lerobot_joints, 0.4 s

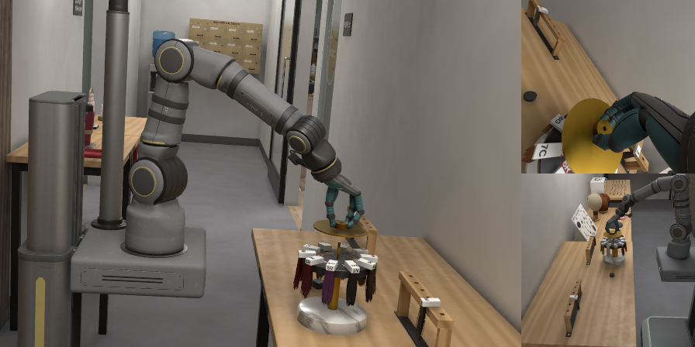R joints 32 1 10 119 38 35 -63, 458 -83 218, 0 0 -100, 97 24 0, 21, tips 12 21 104, 19 54 105, 3 55 106. Torso joints 569. Base. Camera 146 -1509 594, 9 98 -19, 99 -8 8
{"j1.pos": 32.2, "j2.pos": 0.6, "j3.pos": 10.2, "j4.pos": 119.3, "j5.pos": 38.1, "j6.pos": 35.1, "j7.pos": -62.8, "grip.pos": 26, "thumb_x.pos": 12.3, "thumb_y.pos": 20.5, "thumb_z.pos": 104.5, "index_x.pos": 18.7, "index_y.pos": 54.1, "index_z.pos": 105.4, "middle_x.pos": 3.0, "middle_y.pos": 54.8, "middle_z.pos": 105.6, "t1.pos": 568.5, "forward.pos": 0.0, "left.pos": 0.0, "turn_left.pos": 0.0}

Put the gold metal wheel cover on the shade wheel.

{"j1.pos": 33.9, "j2.pos": 3.1, "j3.pos": 8.4, "j4.pos": 119.9, "j5.pos": 41.8, "j6.pos": 34.7, "j7.pos": -70.7, "grip.pos": 8, "thumb_x.pos": 13.7, "thumb_y.pos": 36.6, "thumb_z.pos": 100.3, "index_x.pos": 17.2, "index_y.pos": 44.1, "index_z.pos": 102.1, "middle_x.pos": 3.7, "middle_y.pos": 49.1, "middle_z.pos": 103.4, "t1.pos": 568.6, "forward.pos": 0.0, "left.pos": 0.2, "turn_left.pos": 0.0}
